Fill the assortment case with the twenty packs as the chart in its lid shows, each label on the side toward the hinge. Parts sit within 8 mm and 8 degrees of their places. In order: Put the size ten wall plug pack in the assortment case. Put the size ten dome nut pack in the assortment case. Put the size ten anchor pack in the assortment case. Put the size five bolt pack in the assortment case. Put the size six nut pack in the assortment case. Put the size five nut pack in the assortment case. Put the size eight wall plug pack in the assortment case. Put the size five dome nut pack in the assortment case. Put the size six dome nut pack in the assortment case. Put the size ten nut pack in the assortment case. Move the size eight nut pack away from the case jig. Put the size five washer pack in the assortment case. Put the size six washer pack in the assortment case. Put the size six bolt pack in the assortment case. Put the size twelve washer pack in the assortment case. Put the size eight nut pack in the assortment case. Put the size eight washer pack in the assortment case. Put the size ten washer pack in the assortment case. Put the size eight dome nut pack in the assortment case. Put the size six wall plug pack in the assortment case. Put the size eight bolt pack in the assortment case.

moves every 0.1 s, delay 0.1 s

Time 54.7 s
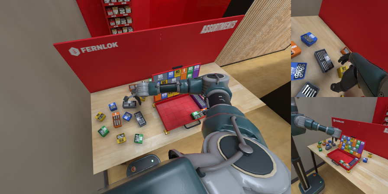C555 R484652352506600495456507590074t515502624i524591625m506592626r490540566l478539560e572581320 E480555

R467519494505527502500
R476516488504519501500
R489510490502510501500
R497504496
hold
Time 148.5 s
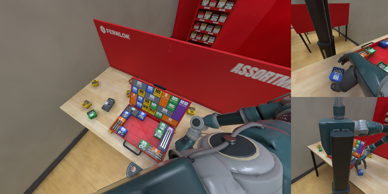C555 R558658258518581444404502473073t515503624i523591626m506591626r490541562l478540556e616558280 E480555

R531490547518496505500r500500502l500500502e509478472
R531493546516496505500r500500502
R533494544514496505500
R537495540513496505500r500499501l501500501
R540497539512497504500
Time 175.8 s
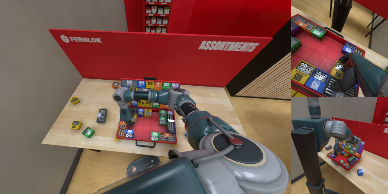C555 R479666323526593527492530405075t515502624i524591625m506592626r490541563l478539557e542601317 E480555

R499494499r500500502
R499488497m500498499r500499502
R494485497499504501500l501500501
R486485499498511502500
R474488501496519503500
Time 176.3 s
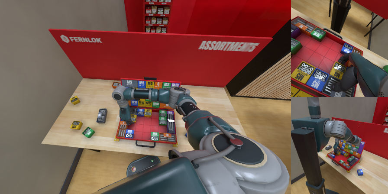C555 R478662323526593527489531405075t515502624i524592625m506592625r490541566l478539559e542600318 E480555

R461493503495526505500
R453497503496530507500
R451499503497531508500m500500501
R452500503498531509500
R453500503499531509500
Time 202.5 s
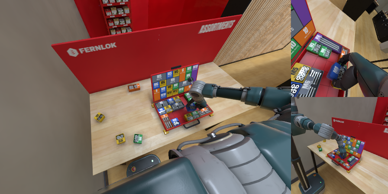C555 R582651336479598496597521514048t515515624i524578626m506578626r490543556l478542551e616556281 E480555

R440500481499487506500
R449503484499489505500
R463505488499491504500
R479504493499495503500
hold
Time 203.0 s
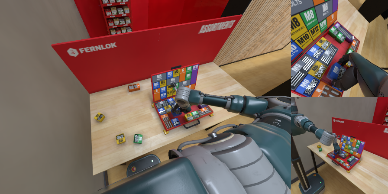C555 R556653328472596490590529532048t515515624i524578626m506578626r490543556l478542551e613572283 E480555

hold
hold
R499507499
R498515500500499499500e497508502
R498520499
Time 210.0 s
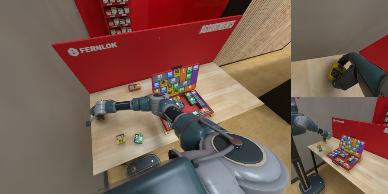C555 R416669325501600500411500545050t515513625i524579626m507578626r490540566l479539560e519604312 E480555

R500501499t501513498i499499499m499494498r500500497l501500498
Rt501521497i499496499m499492498l501500497
Rt501519497r500500497
Rt501520497i499490499m500488498r500500497l501500497
R499498499m500488497r500500497
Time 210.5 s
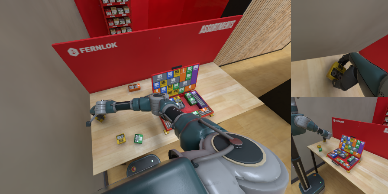C555 R416669325501600500411500546048t515515624i524578626m506577625r490540563l479539557e519604312 E480555

R500485499r500500497l501501498
R504469499500502501500t500520497r500500497l500500498
R519460499501505502500e523489514
R536461499502507502500i500491499r500501498l500501498e538491514
R551473500502508503500e551497508
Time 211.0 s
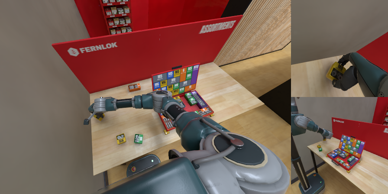C555 R420659325499600501413499549048t515514624i523577626m506577625r491540559l479539553e525601315 E480555

R560489500502509503500e559502501
R563498499502509502500r499501499l500501499
R563500499502509502500
R563500499502508502500
R563501499502508502500r500501499l500501499e562492484
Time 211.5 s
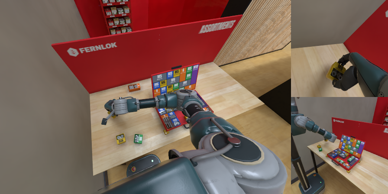C555 R449652325494600506422492562048t515514624i524577626m506577625r490542557l479541552e554602315 E480555

R562500499502509502500e561487481
R562500499502509502500e559483477
R562500499502508502500e558478474
R562500500502508502500e555473472
R562500500503509502500e552468470
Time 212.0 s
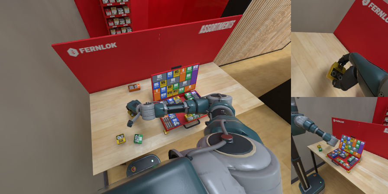C555 R483652326491599511433486573048t515514624i524577626m506577625r490542556l478542551e586595304 E480555

R562499499503509502500
R561499499503508502500
R561500499503508501500
R562500499503509501500
R562500499503509502500
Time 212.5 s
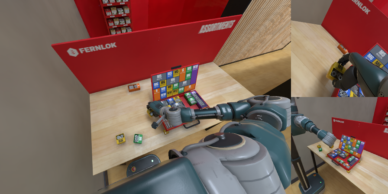C555 R516652326489598518445479581048t514514624i524577626m506577625r490542556l478542551e610575288 E480555

R562499500503509502500
R562500499503509501500
R561500499503509501500
R559501500503508501500
R548503500502507501500
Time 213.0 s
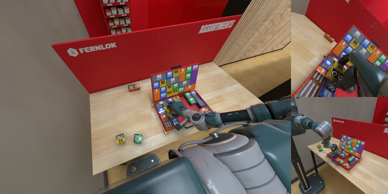C555 R550651327490596526460472587048t514514624i524577626m506577625r490542556l478542551e617550278 E480555

R534504499502505501500
R517503499
hold
hold
hold
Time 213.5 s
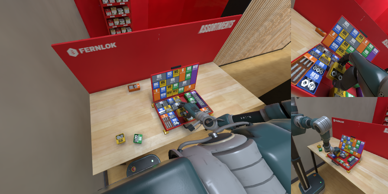C555 R566653327490595529466469589048t514514624i524577626m506577625r490542556l478542551e618544276 E480555

hold
hold
hold
R498498500
hold
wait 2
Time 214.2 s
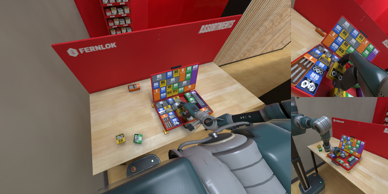C555 R566653327490595529466469589048t514514624i524577626m506577625r490542556l478542551e618544276 E480555

R499507499
R498515500
R498520500
R498522501
R497519501
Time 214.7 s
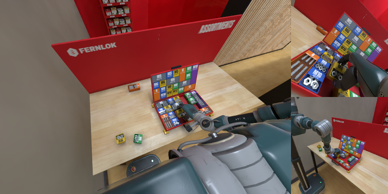C555 R566660327490595529466469589048t514514624i524577626m506577625r490542556l478542551e618549277 E480555

R496514502
R496508501
R497504500
R499501500
R499500499t503520497i499492498
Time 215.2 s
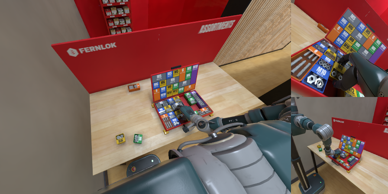C555 R564666328490595529466469589048t514514624i524577626m506577625r490542556l478542551e617557279 E480555

hold
hold
R498499500t501515498i499494499m500492498
R498499501t500505500i500498500m500497500
R498498501t500499500i500501500m500501500
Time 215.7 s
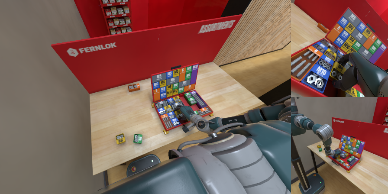C555 R564666329490595529466469589048t515514624i524577625m506577625r490542556l478542551e617557279 E480555

R498498502t500499500m500501500
R498498504t500499500i500502500m500502500
R497498506t500499500i500503500m500502500
R496498507t500496500i500506500m500507500r500499501l500499501
R496499508500501500500t501490499i500511500m500512499r500497503
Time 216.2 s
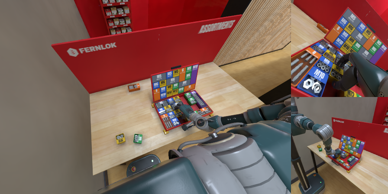C555 R563665331490595529466469589055t514510624i524580625m506580626r490542556l478542551e617558279 E480555

R497499506t501490499i500510500m500511499r500498506l501498505
R497499504t501493500i500506500m500506500l500499504
R498499502t500498500r500500503
R499497500t500502500r500500502l501498503
R500491497t500503500r500500502l501499503
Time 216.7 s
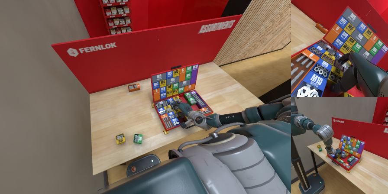C555 R562665334491595529467469589077t515499624i524591625m507591625r490540562l478540556e617559279 E480555

R499485495t500503501r500500502
R492482493t500503501r500500502
R481482489500499500500r500500502l500500501
R464488483500497500500t500501500l500500501
R451495477499493499500
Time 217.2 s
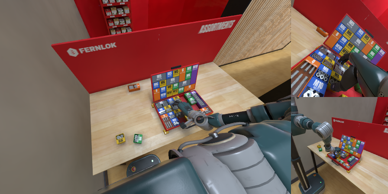C555 R557657330490595529466469589073t515503625i524591625m507591625r490540566l479539559e617553278 E480555

R445499474497485498500t500499500
R445500474496477498500
R445500474496473498500
R445499474496472497500e492519512
R444499474496472496500e488523516
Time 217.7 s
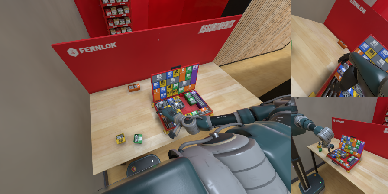C555 R529657317486597519436477573074t515502625i524591625m507591625r490540566l479539559e615564281 E480555

R443499475496472496500e485526520
R444499473497472496500e478527526
R444499474498472496500e470525535
R444499474498472495500e461522542
R444500473498473494500e451517548
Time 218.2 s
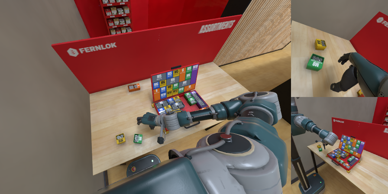C555 R498657303487599505407486533074t515502625i524591625m507591625r490540566l479539559e604578294 E480555

R444499472499473494500
R444499473500472495500
R445500472500472495500
R448501473500473495500
R461507480500478496500
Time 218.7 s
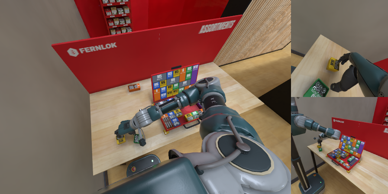C555 R469658289497600500401497483074t515502625i524591625m507591625r490540566l479539559e571585319 E480555

R477512488501485497500
R491510494501492498500
hold
hold
hold
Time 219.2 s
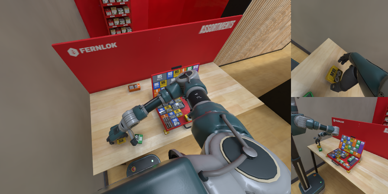C555 R461661285501600501407501464074t515502625i524591625m507591625r490540566l479539559e551582327 E480555

hold
hold
R499500498
R499500497
hold
hold
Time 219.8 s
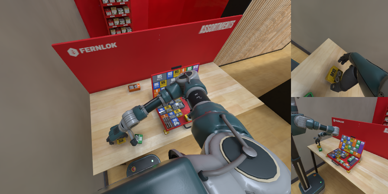C555 R461662284501600501406501465074t515502625i524591625m507591625r490540566l479539559e551583326 E480555

hold
R500511501t500504500i500494500m500495500
R500520503500501500500t500510500i500488500m500489500
R500519502t500510500i500488500m500488500
R499511500t500510500i500488500m500488500
Rt500510500i500489500m500488500
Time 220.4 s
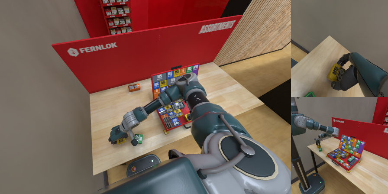C555 R461668285501600500406501465056t515510625i524581625m507581626r490540566l479539559e551586325 E480555

R500501498t500499500i499500500m500499500
Rt500507499i499499499m500499498r500500499
Rt501515498i499496499m499496498r500500497l501501498
Rt502519497i500492499m499492498
Ri500491499r500500497l501500497
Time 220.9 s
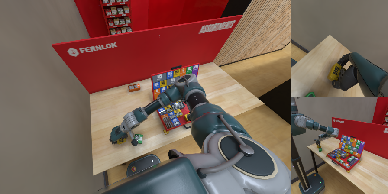C555 R461669285501600501406501465050t515513624i523577625m506577625r490540565l479539559e551586325 E480555

Rt501519497i499488498m500488497r500500497l500500498
R499498499r500500497l500500498e499496502
R500485500500501500500m500489498r500500497l500500498e502489504
R504470502500504500500e511483505
R515461509499513499500r500501497l500501498
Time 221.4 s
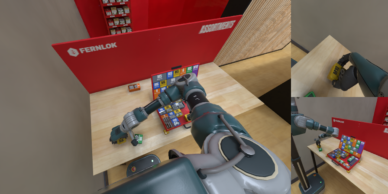C555 R461667286501600500406501466048t515513624i524576625m506576625r490540560l479540555e551585325 E480555

R526461517498522498500
R534473523498529498500
R537488525498533498500i499490499r499501499l500501498
R537497526499534498500
R536498527500534498500
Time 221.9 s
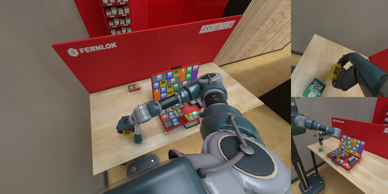C555 R475651295502600496400503507048t515513624i524576625m506576626r490541557l478541552e574581320 E480555

R536498526501534497500r500501499e535498477
R537498526501534497500e530494480
R537498525501534497500e526494481
R538499524501534498500e524493481
R539501521501534499500
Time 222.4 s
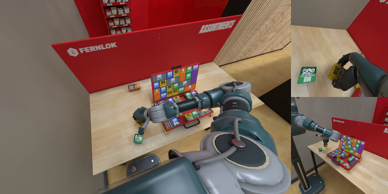C555 R496650310504600495424506565048t515513624i524576625m506576626r490542556l478541551e592580308 E480555

R540503519500534499500
R541504516499534500500
R541504514500534501500
R542504509501534501500
R542502506501534500500
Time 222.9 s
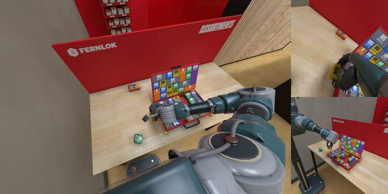C555 R518652320499600494477506597048t515513624i524576625m506576626r490542556l478541551e603576298 E480555

R541500503501534499500
R540499501501535498500e507491494
R540498500501535497500
R540497499500534496500
R540498497499534496500
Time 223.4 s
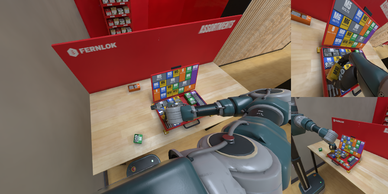C555 R540652322497600498540503592048t515513624i524576625m506576626r490542556l478541551e607572293 E480555

R540499496499534497500
R540502495500534497500
R539504494501533498500
R532505494501527499500
R523505494501520499500
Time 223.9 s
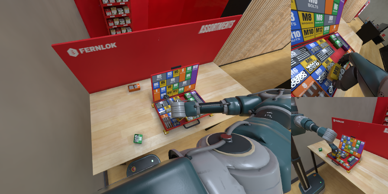C555 R562652321500600499586500551048t515513624i524576625m506576626r490542556l478541551e611568289 E480555

R512503496501511499500
hold
hold
hold
hold
hold
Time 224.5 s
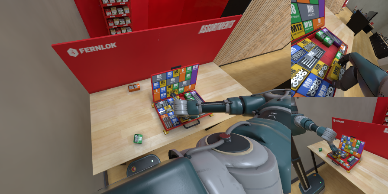C555 R569654320501600500594499533048t515513624i524576625m506576626r490542556l478541551e612567288 E480555

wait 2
R499504499
R500510498500499500500
R500514498
R499515499
R499513499
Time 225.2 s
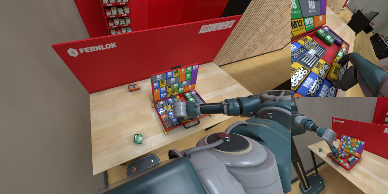C555 R569659320501600500594499534048t515513624i524576625m506576626r490542556l478541551e611569288 E480555

R499510499
R499506498
R499503498
hold
hold
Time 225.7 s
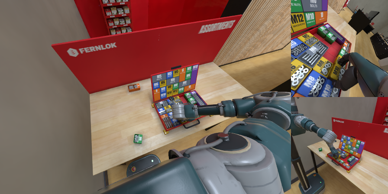C555 R569663320501600500594499534048t515513624i524576625m506576626r490542556l478541551e610572289 E480555

Rt500515498i500492499m500492498r500501500
Rt500505500i500497500m500497500
R500498499t500499500i500501500m500501500r500499500
Rt500499500i500502500r500499500
R500497499t500499500i500502500m500502500
R499494499500499500500t500498500i500502500m500502500
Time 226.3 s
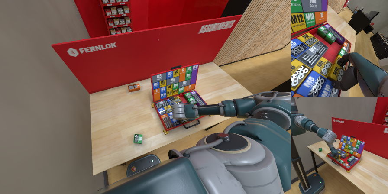C555 R569663320501600500594499534052t515511624i524578626m506578626r490542556l478541551e610572289 E480555

R499489498500492500500t500495500i500507500m500508500r500499502l500499502
R498485498500483500500t500491500i500512500m500512500r500499506l501498505
R496481497500475500500t500493500m500511500l500499504
R491480495500469500500
R484486491501467500500r500500502l500500502
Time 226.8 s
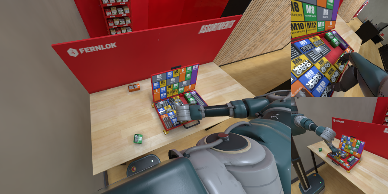C555 R568656319501600500581499559073t515503625i524590626m507591626r490541562l478540555e613566286 E480555

R477494489501466500500i500501500r500500502
R474499488500466500500r500500502
R474500488500467501500r500500502l500500502
R474500488500467501500r500500502
R474499488500467500500
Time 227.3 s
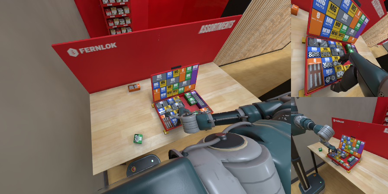C555 R556653314501600500530499595075t515502624i524591626m507592626r490541565l478539558e616560282 E480555

R474499488500466500500l501500501
R474500488500466501500
R475500488500467501500
R475500488500467500500
R474500488500467500500
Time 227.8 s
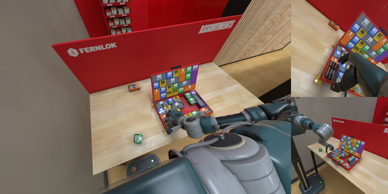C555 R542653308502600501468500595075t515502624i524591626m507592626r490541566l479539559e617557280 E480555

R474500489500467501500
R474499489500467501500
R474499489500467501500
R474499489500467500500
R474499490500466500500
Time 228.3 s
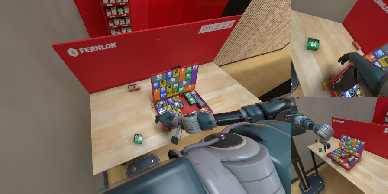C555 R529654302501600501419500559075t515502624i524591626m507592626r490541566l479539559e616559281 E480555

R474500489500466501500
R474500489500466501500e489512519
R474500489500466500500
R473499489500465500500
R473500487500466500500
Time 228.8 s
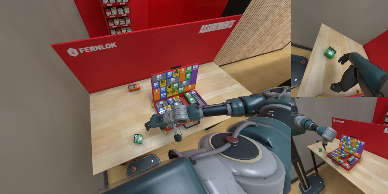C555 R515653297500600501400500501075t515502624i524591626m507592626r490541566l479539559e611566289 E480555

R474500487500466500500
R474500486500466500500
R474500487500466500500
R474499487500467500500
R474499488500467500500
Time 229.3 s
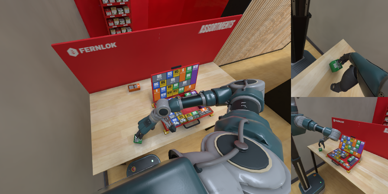C555 R501653291500600501418500442075t515502624i524591626m507592626r490541566l479539559e596574306 E480555

R474500488500466500500
R476502488500466499500
R482510491500467499500
R488517494500468500500e458510515
R494518496500474500500
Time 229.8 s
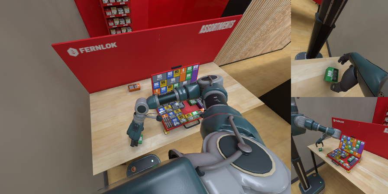C555 R490656286501600500467500406075t515502624i524591626m507592626r490541566l479539559e572582320 E480555

R498515498500481500500
R500509498500490500500
hold
hold
hold
R500510500501500500500t500503500i500499500m500498500
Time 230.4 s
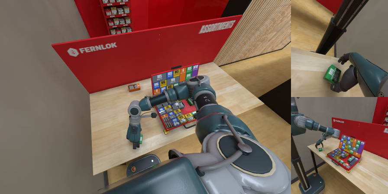C555 R489662285500600500490500400075t515502624i524591626m507592626r490541566l479539559e562586323 E480555

R500520501501499500500t500508500i500493500m500492500
R500519500t500512500i500489500m500488500
R499511500t500511500i500490500m500488500
R499505499t500511500i500489500m500487500
Rt500510500i500488500m500492500
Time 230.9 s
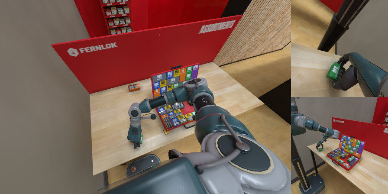C555 R489668286500600501491501400053t515513625i524581626m506580626r490541566l479539559e561589321 E480555

Rt500502500i500499500m500498499
Rt501511499i499498499m500496498r500500498l500500498
Rt501519497i499495498m499493497r500500497
Ri499493499r500500497l501500497
Rt501520496i499490498m499488497r500500497
